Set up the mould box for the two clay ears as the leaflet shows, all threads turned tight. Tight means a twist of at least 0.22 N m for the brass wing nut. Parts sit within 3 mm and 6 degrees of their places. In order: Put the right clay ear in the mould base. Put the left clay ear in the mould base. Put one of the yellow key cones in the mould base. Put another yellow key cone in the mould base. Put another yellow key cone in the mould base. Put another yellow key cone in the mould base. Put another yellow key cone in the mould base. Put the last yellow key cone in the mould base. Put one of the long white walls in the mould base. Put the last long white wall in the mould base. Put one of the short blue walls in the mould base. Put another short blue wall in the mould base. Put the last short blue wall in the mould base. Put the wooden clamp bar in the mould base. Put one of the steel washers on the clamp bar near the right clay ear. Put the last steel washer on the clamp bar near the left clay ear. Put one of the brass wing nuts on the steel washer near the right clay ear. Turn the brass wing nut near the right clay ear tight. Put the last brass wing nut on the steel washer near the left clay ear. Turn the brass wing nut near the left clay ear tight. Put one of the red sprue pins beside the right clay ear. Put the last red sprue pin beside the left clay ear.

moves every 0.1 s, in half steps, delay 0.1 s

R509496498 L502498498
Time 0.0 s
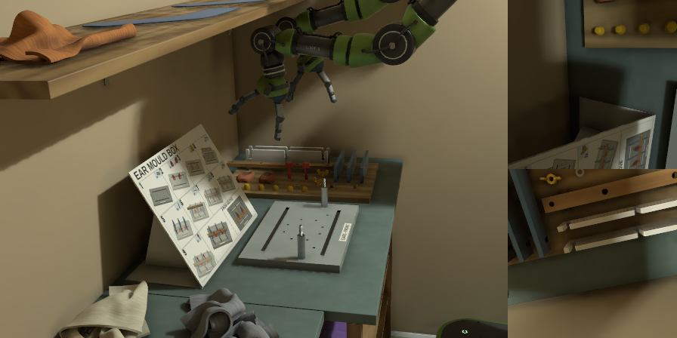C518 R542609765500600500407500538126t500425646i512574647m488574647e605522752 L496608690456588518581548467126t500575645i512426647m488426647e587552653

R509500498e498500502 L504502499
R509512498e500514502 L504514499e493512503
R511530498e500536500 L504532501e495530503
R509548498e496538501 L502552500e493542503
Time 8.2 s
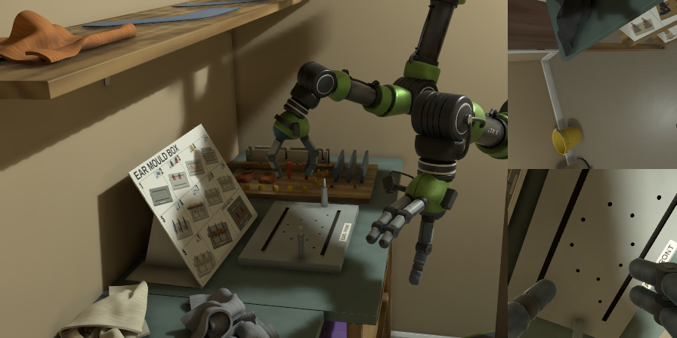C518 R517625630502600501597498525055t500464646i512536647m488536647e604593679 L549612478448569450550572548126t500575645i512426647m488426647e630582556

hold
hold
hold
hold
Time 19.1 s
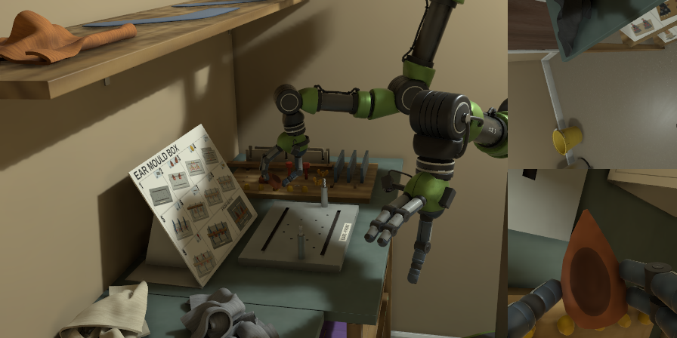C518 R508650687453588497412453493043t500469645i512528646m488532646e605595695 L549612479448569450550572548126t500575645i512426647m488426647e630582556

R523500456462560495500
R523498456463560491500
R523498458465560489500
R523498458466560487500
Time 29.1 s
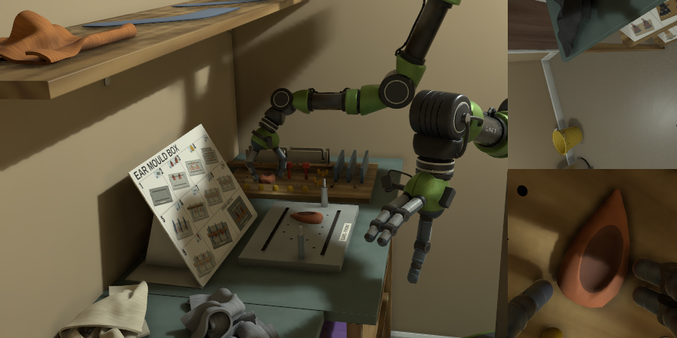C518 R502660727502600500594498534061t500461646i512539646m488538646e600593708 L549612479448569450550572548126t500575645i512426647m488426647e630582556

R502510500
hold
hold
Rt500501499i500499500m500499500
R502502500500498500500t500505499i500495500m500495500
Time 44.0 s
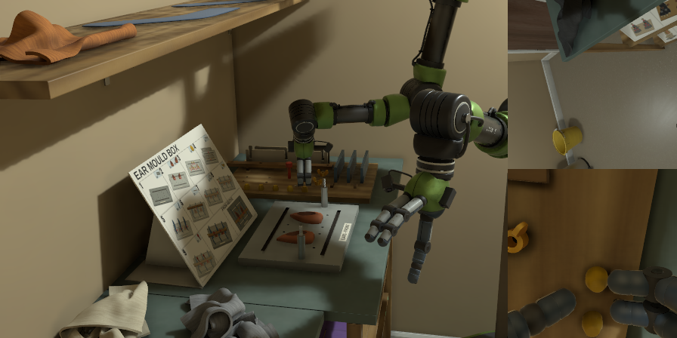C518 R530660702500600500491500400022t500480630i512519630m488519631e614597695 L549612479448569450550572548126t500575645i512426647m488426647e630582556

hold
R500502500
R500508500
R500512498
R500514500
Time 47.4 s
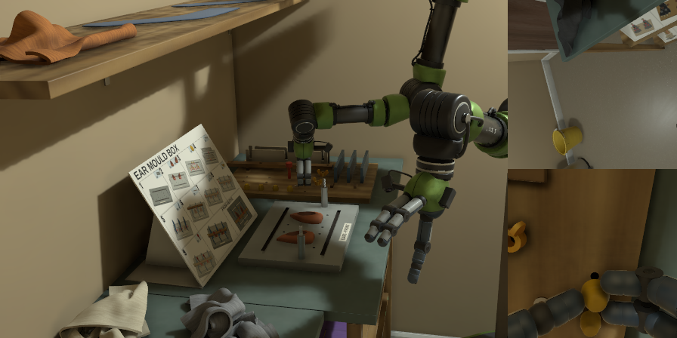C518 R530658701500600500492500400010t500486628i512514631m488513630e614597695 L549612479448569450550572548126t500575645i512426647m488426647e630582556

R515392444500472500500t500504499m500496498
R518418426500464500500
R521448412500458498500
R522476408500454498500
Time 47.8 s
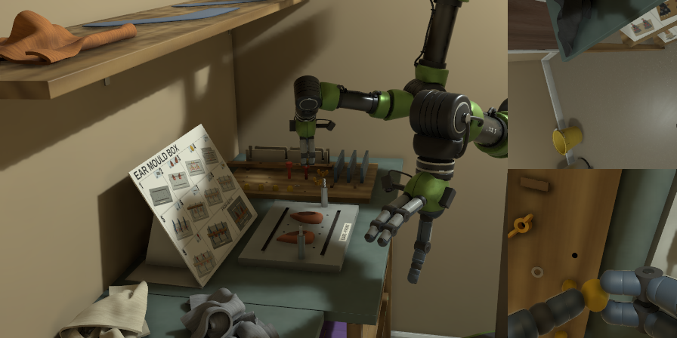C518 R531641693499600500505500400010t500486628i512514631m488513630e616598694 L549612479448569450550572548126t500575645i512426647m488426647e630582556

R522490407498452500500t500503499m500497498
R524496407498452500500t500502499i500496497
R524498407498452500500i500496498m500498499
R524502407498454500500
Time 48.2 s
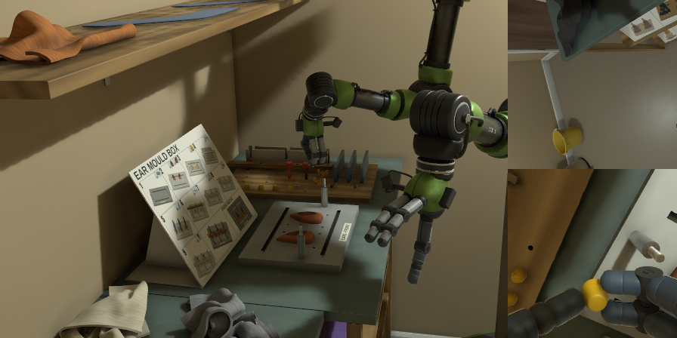C518 R534638678500600501531501405010t500486629i512514631m488513630e619598692 L549612479448569450550572548126t500575645i512426647m488426647e630582556

R522508407498454500500
R522528408498454500500
R521554412498456500500
R518584430498464500500i500495497m500497498
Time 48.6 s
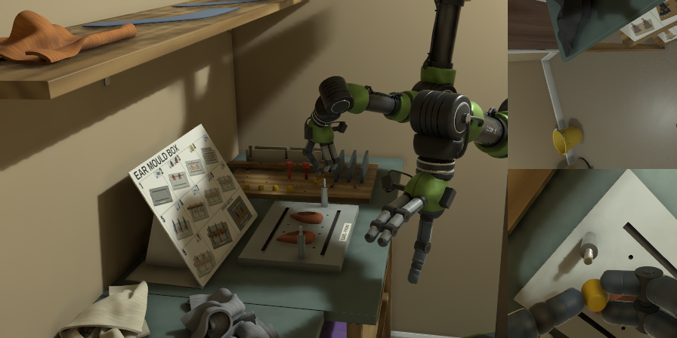C518 R538639662500600501555500417010t500486629i512514631m488513630e621598691 L549612479448569450550572548126t500575645i512426647m488426647e630582556

R512602451498476502500t500504498
R509598475498486502500
R504582489
R504552499
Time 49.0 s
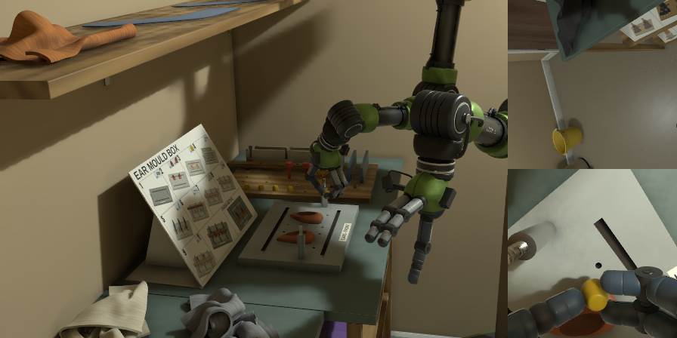C518 R540654652500600500569500427010t500486628i512514631m488512630e622598690 L549612479448569450550572548126t500575645i512426647m488426647e630582556

hold
R502508502500500500500
hold
hold
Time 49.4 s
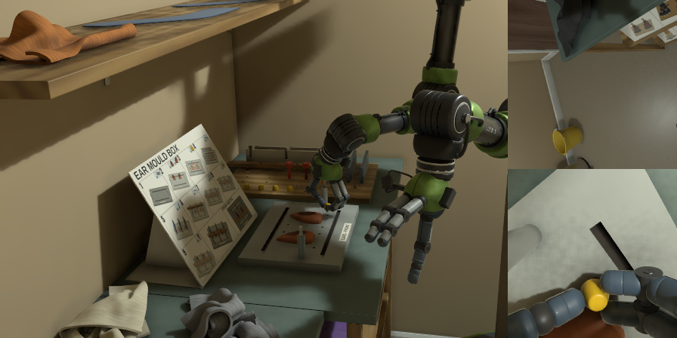C518 R541661651500600500569500428010t500487628i512514631m488512630e623598690 L549612479448569450550572548126t500575645i512426647m488426647e630582556

hold
R500500502496500499500
R500502500487500493500
R500506500483500491500
R500510502487500491500
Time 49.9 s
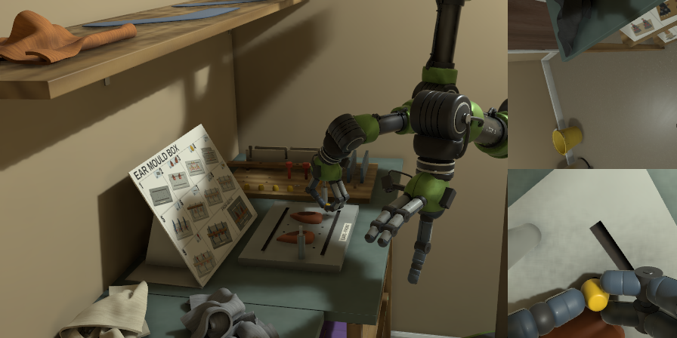C518 R540661651501600498570498428010t500487628i512514631m488512630e622598690 L549612479448569450550572548126t500575645i512426647m488426647e630582556

R500512502
R500512502
R502512502498500500500
R502512502
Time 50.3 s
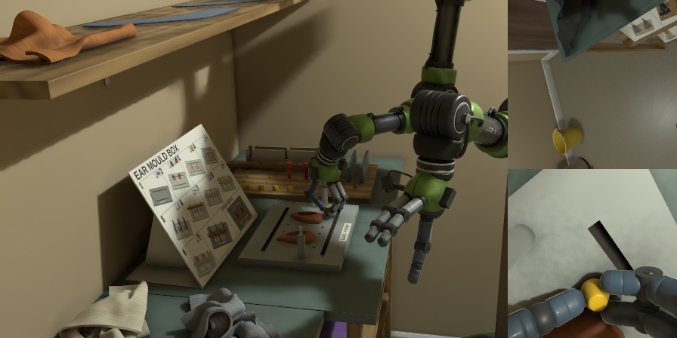C518 R540663651505600493569491428010t500487628i512514631m488512630e622598690 L549612479448569450550572548126t500575645i512426647m488426647e630582556

R502512502
R502512502t500502501i500494497
hold
hold
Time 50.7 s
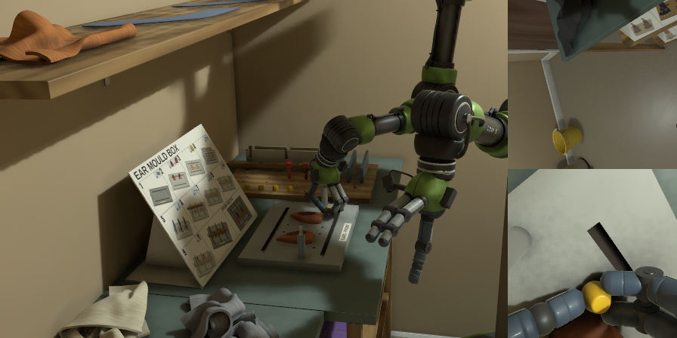C518 R540664651505600492569491428009t500487628i512514630m488512630e622598690 L549612479448569450550572548126t500575645i512426647m488426647e630582556

R500498502
hold
Rt500504498i500495499m500498500
hold
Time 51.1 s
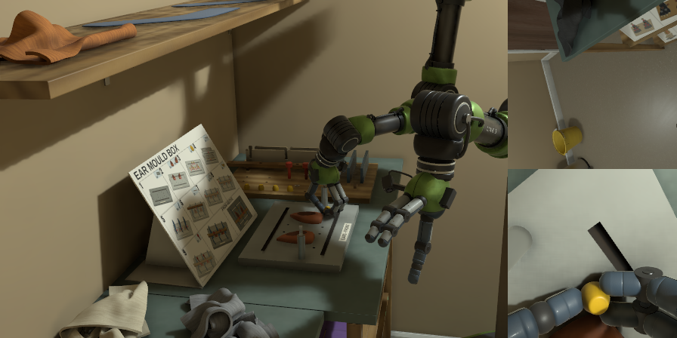C518 R540664651505600492569491428010t500486630i512513629m488512629e622598690 L549612479448569450550572548126t500575645i512426647m488426647e630582556

hold
hold
R504502503
R504506501
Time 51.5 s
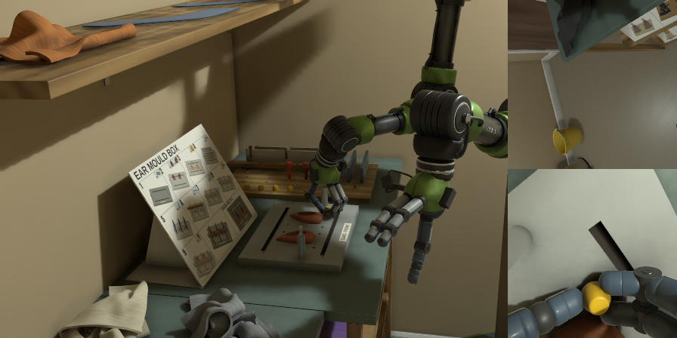C518 R540664651505600492569491428009t500486629i512513630m488512630e622598690 L549612479448569450550572548126t500575645i512426647m488426647e630582556

R504508501
hold
hold
hold
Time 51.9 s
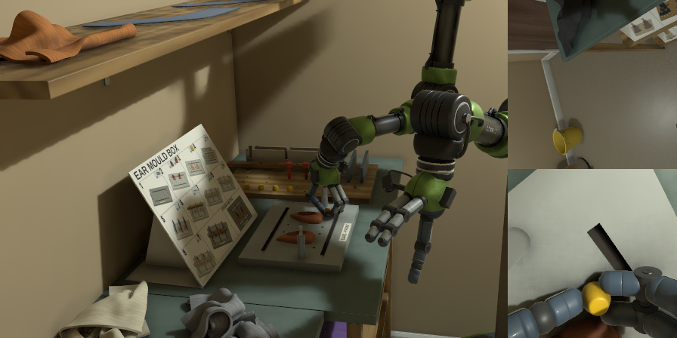C518 R541665651505600492569491428009t500486629i512513630m488512630e622598690 L549612479448569450550572548126t500575645i512426647m488426647e630582556

R502500502
hold
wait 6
Rt500503498i500497498m500499499
Rt500501500i500499500m500499500
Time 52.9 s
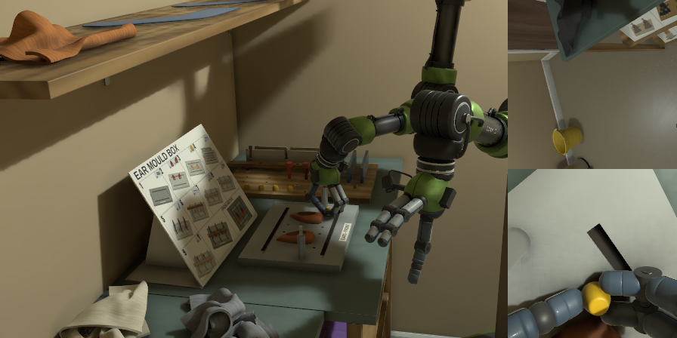C518 R541665651505600492569491429009t500486629i512513630m488512630e622598690 L549612479448569450550572548126t500575645i512426647m488426647e630582556

Rt500499500i500501500m500501500
Rt500497500i500502500m500502500
Rt500496500i500503500m500504500
Rt500495500i500504500m500505500
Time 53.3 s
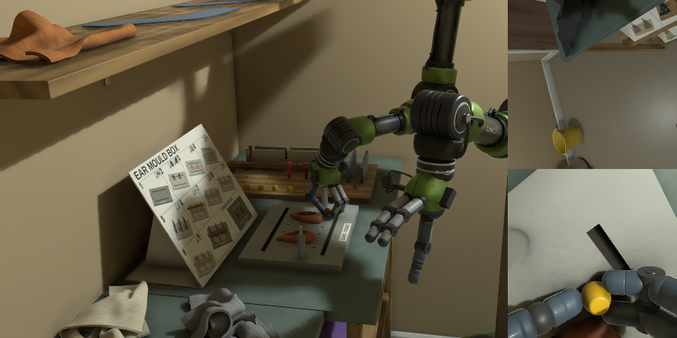C518 R541665651505600492569491428013t500485629i512515631m488513630e622598690 L549612479448569450550572548126t500575645i512426647m488426647e630582556

hold
Rt500496501
R500494502t500496501
R500478502
R499456504
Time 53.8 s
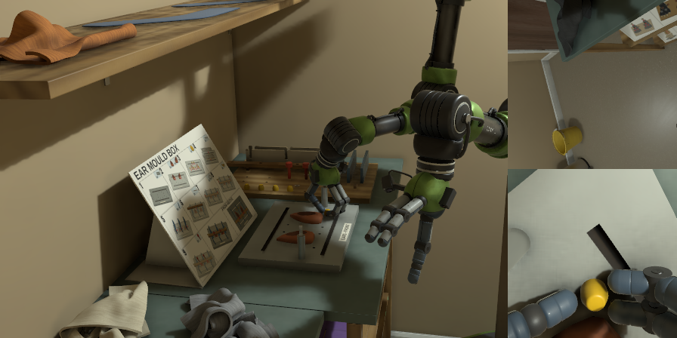C518 R541665651505600492569491428021t500481629i512519631m488518630e622598690 L549612479448569450550572548126t500575645i512426647m488426647e630582556

R498424510t500501500m500501500
R493400523502502500500
R485390546504504501500
R474398570504506501500
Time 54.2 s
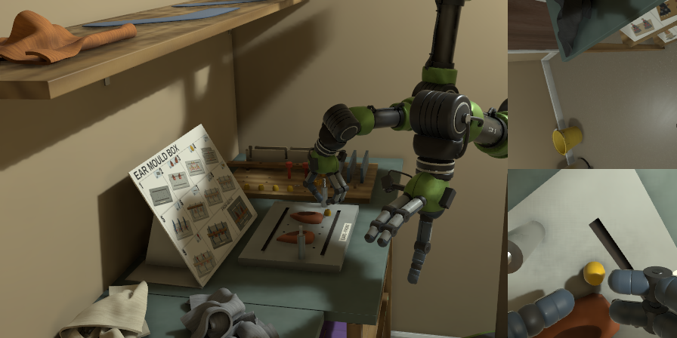C518 R540654652505600492569491428022t500479629i512519631m488518630e623598691 L549612479448569450550572548126t500575645i512426647m488426647e630582556

R463418595504508503500
R456442612504510503500
R452464623506510503500
R449484627507510503500
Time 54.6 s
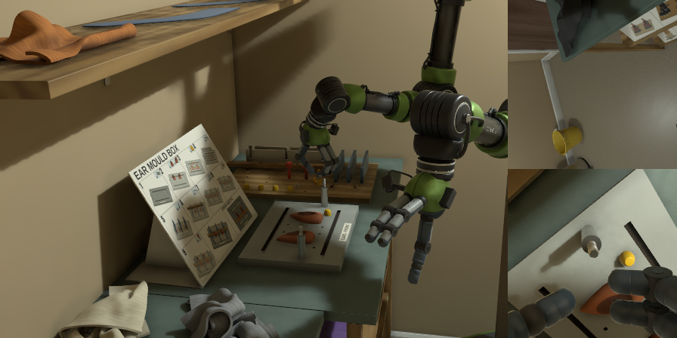C518 R534640665503600494566493425022t500480629i512519631m488519630e622598692 L549612479448569450550572548126t500575645i512426647m488426647e630582556

R449502629507510503500
R451518627507510503500
R452538619507510503500
R458560610506510503500
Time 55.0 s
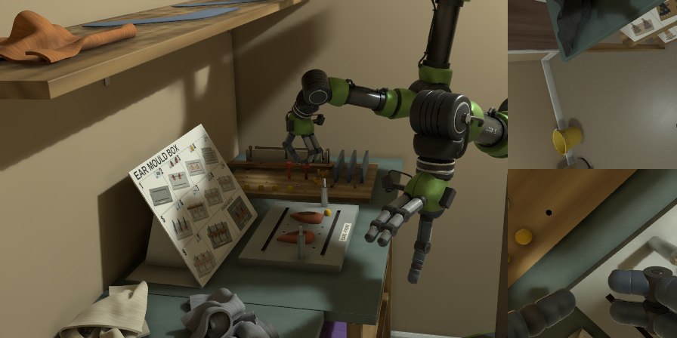C518 R526639686502600497562496422022t500480629i512519631m488519630e619598694 L549612479448569450550572548126t500575645i512426647m488426647e630582556

R467584587506508503500
R476598562
R487592536
R495574517502502502500
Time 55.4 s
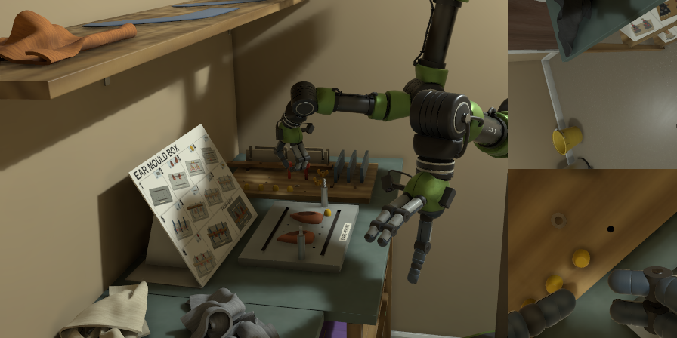C518 R519651702501600499558499419022t500480629i512519631m488519630e615598696 L549612479448569450550572548126t500575645i512426647m488426647e630582556

R501544506
hold
R502506500
hold
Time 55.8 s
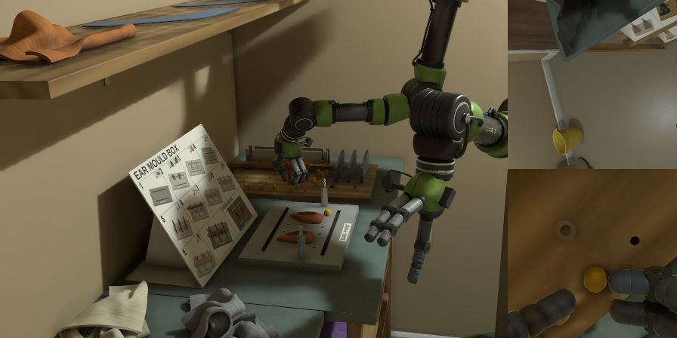C518 R519660704500600500557500418022t500480629i512519631m488519630e615597696 L549612479448569450550572548126t500575645i512426647m488426647e630582556

hold
hold
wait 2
R502504500
R502508500
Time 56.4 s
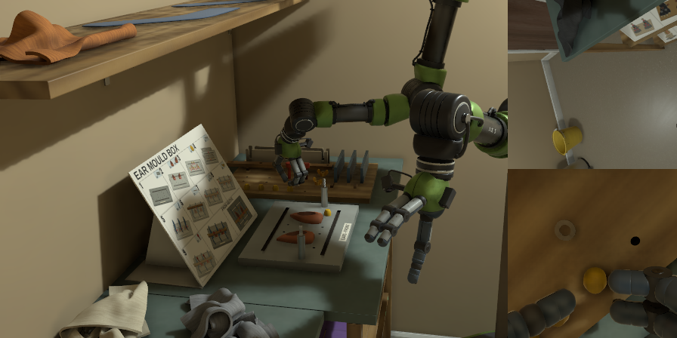C518 R518660704500600500557500418022t500480629i512519631m488519630e615597696 L549612479448569450550572548126t500575645i512426647m488426647e630582556

R502512502
R500512502
R502512502
R502512500
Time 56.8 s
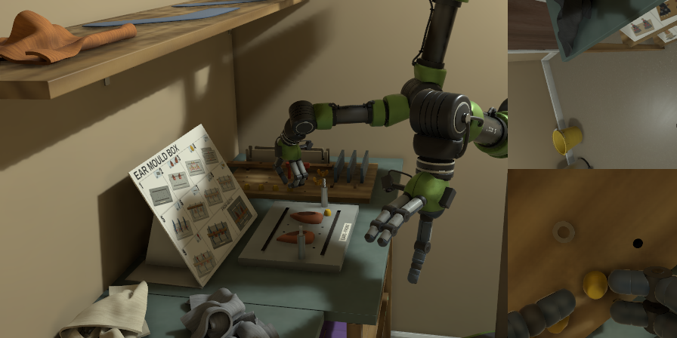C518 R518663704500600500557500418022t500480629i512519631m488519630e615597696 L549612479448569450550572548126t500575645i512426647m488426647e630582556

R502512500
R502514500
R500514500
R502512500
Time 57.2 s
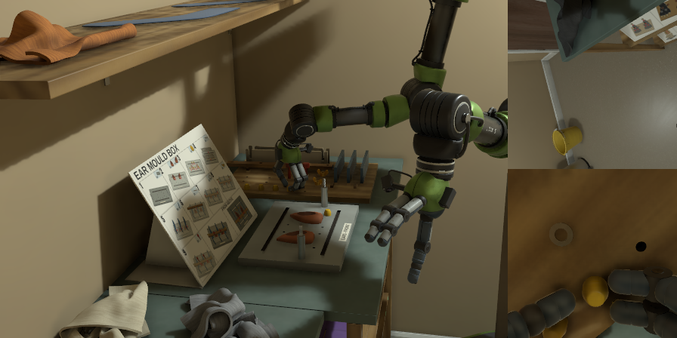C518 R518665704500600500557500418022t500480629i512519631m488519630e614597696 L549612479448569450550572548126t500575645i512426647m488426647e630582556

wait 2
R502500502
hold
Rt500500501
Ri500499500
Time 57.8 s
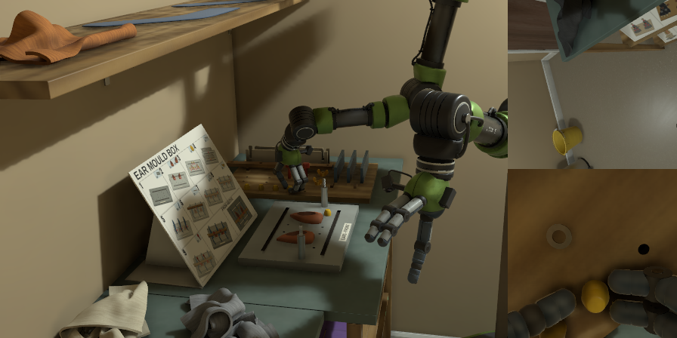C518 R518666704500600500557500418022t500480629i512519631m488519630e614597696 L549612479448569450550572548126t500575645i512426647m488426647e630582556

Rt500504501i500495500m500495501
Rt500505500m500495500
Rt500505500i500495500m500495500
Rt500505500i500495500m500495500
Rt500501500i500495500m500495500
Rt500501499i500499499m500499499
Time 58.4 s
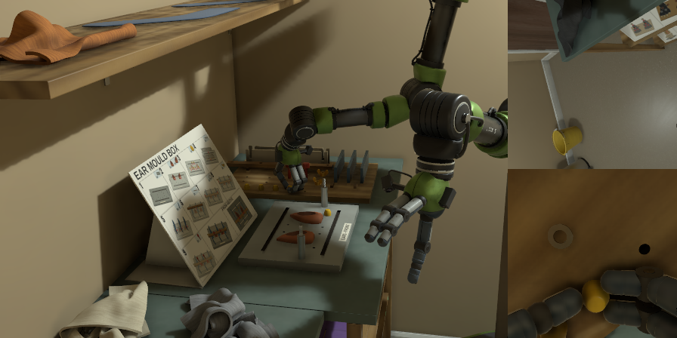C518 R518666704500600500557500418011t500485630i512513631m488514631e614597696 L549612479448569450550572548126t500575645i512426647m488426647e630582556

Rt500503498i500498498m500498498
Rt500506496i500497497m500497497
R500498500
R502494500m500496498
R502490500t500505498i500496498
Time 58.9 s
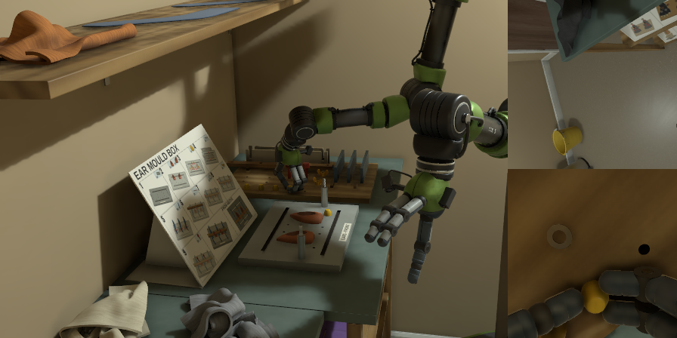C518 R518666704500600500557500418010t500486628i512513630m488513630e614597696 L549612479448569450550572548126t500575645i512426647m488426647e630582556

R502486502t500504499
R501476496
R500460488
R497452463
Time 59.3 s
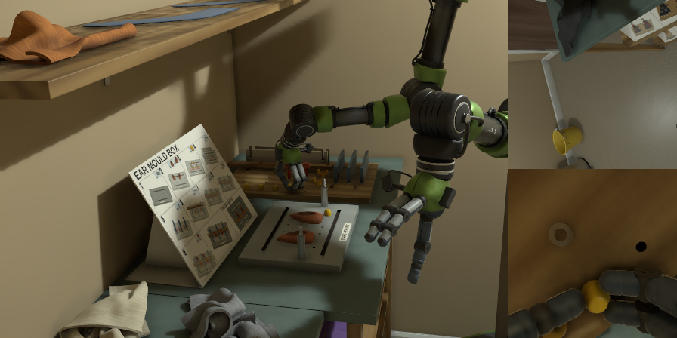C518 R518664704500600500557500418010t500487628i512513631m488514631e614597696 L549612479448569450550572548126t500575645i512426647m488426647e630582556

R495452430
R493462401
R492472382
R491484376
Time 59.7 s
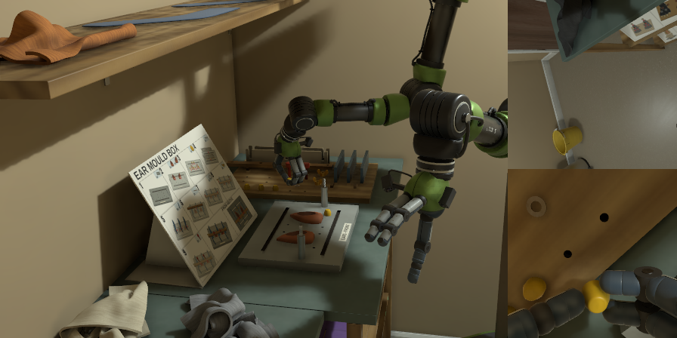C518 R518657694500600500557500418010t500487628i512513631m488514631e613597694 L549612479448569450550572548126t500575645i512426647m488426647e630582556

R492490372
R490494372500502500500
R492498372
R492502372
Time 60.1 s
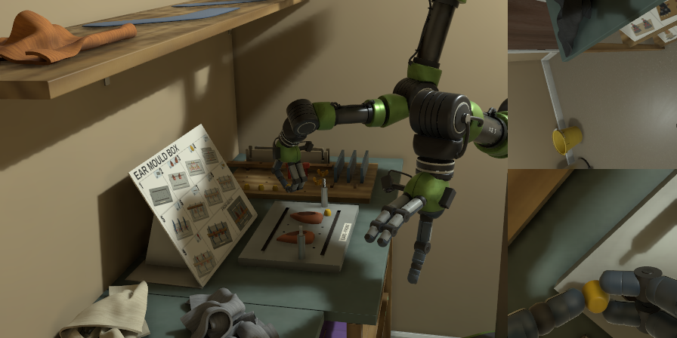C518 R516655673500600501557501418010t500487628i512513631m488514631e608595688 L549612479448569450550572548126t500575645i512426647m488426647e630582556

R492504372
R491510376
R490516382
R494524405498502500500
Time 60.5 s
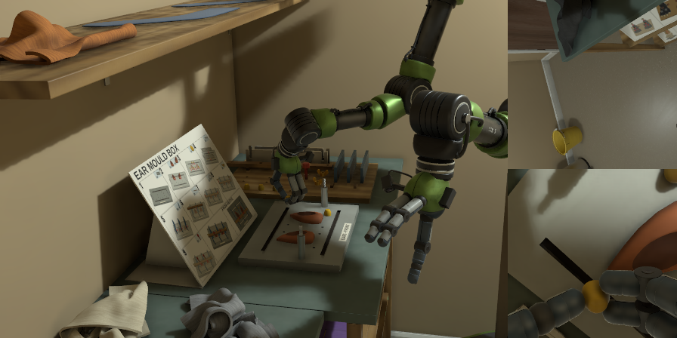C518 R514656652500600501557501418010t500487628i512513631m488514631e600591679 L549612479448569450550572548126t500575645i512426647m488426647e630582556

R496530436m500495497
R500528467
hold
R500506498
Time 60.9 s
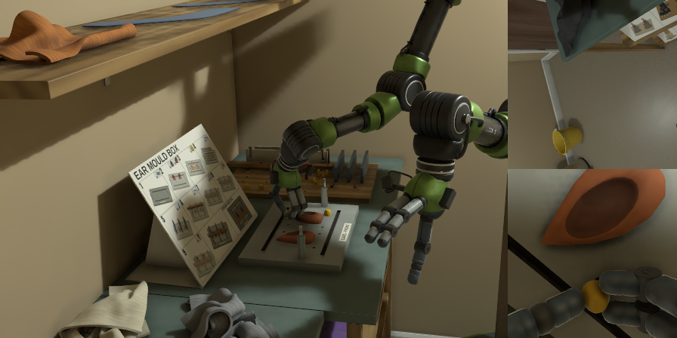C518 R513660639500600501556501417010t500487628i512513631m488514631e594586671 L549612479448569450550572548126t500575645i512426647m488426647e630582556

hold
hold
hold
R502500502498500500500
R501500504493498497500
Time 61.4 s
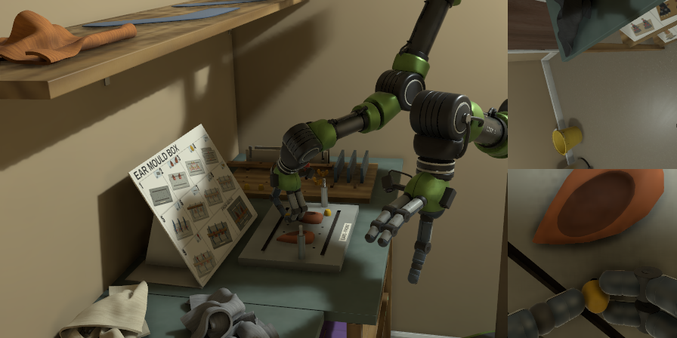C518 R513661638500600500556500417010t500487628i512513631m488514631e593586671 L549612479448569450550572548126t500575645i512426647m488426647e630582556

R501502504487498493500
R501506504487498493500
R501508504
R502510502
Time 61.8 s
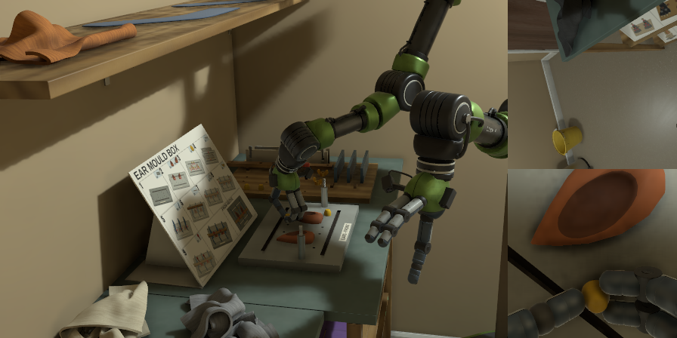C518 R513662638503600495557495418010t500487628i512513631m488514631e593587672 L549612479448569450550572548126t500575645i512426647m488426647e630582556

R502510502
R500510502t500503499
R502510502
R502508502
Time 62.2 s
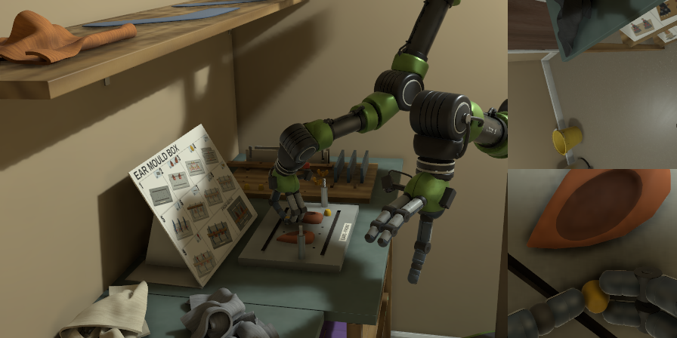C518 R513664638503600494557493418010t500487629i512513631m488514631e593586672 L549612479448569450550572548126t500575645i512426647m488426647e630582556

hold
hold
hold
Rt500502499i500497498m500496497
Rt500501500i500499500m500499500
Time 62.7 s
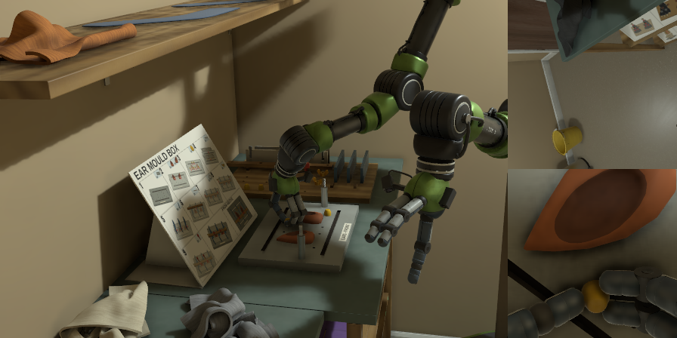C518 R513665638503600494557493418010t500486629i512513631m488514631e592586672 L549612479448569450550572548126t500575645i512426647m488426647e630582556

Rt500499500i500501500m500501500
Rt500497500i500503500m500502500
Rt500496500i500504500m500504500
Rt500496500i500504500m500504500
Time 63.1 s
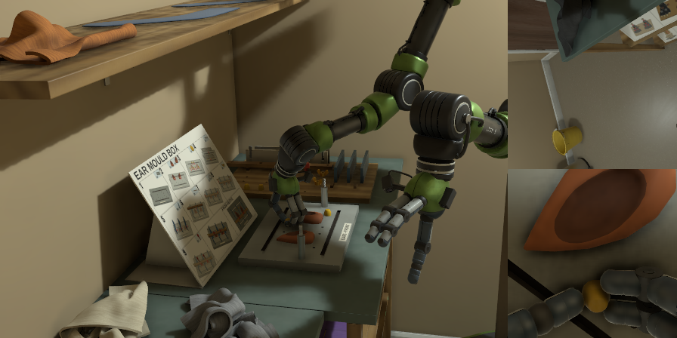C518 R513665638503600494557493418012t500485629i512514631m488515631e592586672 L549612479448569450550572548126t500575645i512426647m488426647e630582556

Rt500496500
hold
R502494502t500497501
R501478504
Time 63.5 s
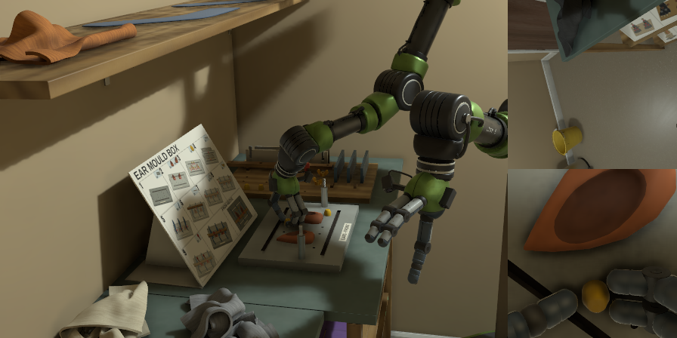C518 R513665638503600494557493418020t500481628i512518631m488518631e592586672 L549612479448569450550572548126t500575645i512426647m488426647e630582556

R499462514t500499501i500501500
R497458548502500500500
R494464584
R494478615504500501500
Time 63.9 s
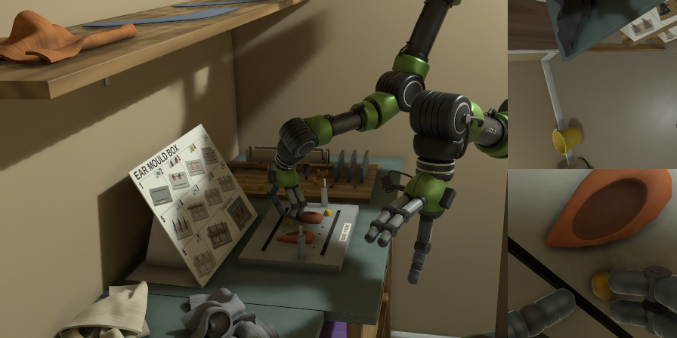C518 R513660642503600494557494418022t500480629i512519631m488519631e594587674 L549612479448569450550572548126t500575645i512426647m488426647e630582556

R491484631504500503500
R492492637
R492494637504500503500
R492498637
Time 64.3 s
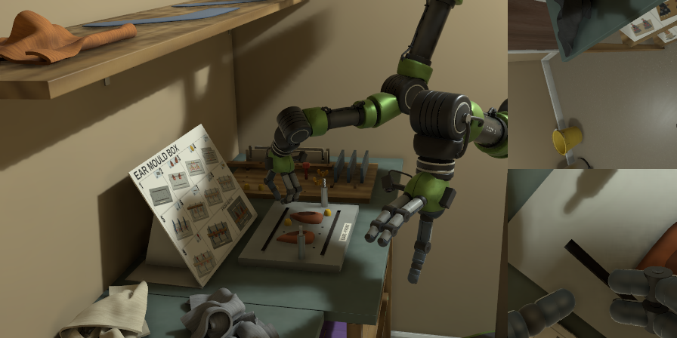C518 R511657663502600496557495418022t500480629i512519631m488519631e599592683 L549612479448569450550572548126t500575645i512426647m488426647e630582556

R492498637506500503500
R492500637
R492502635506500503500
R491504631
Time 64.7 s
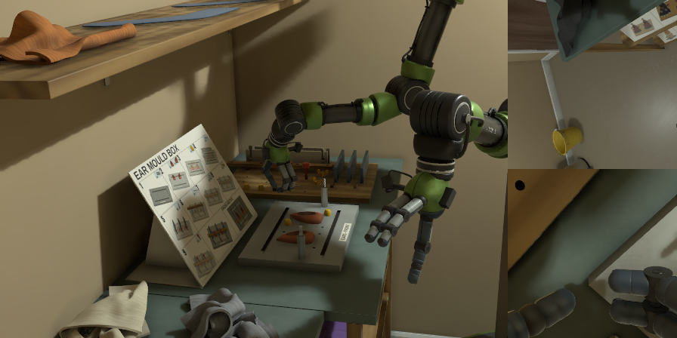C518 R509657686501600498557497418022t500480629i512519631m488519631e603594690 L549612479448569450550572548126t500575645i512426647m488426647e630582556

R493506621504498503500
R496514595
R498518565
R499514535504500501500
